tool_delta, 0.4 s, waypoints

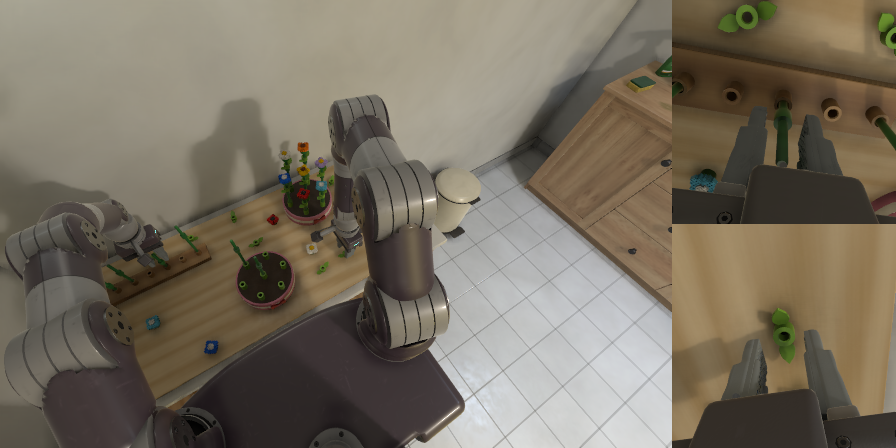R 30 828 419, 0 100 0, 53 0 -85, 32. L -512 788 367, 0 100 0, 86 0 51, 28. Base. Camera 881, 0 85 52, 100 0 0

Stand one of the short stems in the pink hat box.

R500500500 L502500500500500500472 B500500500
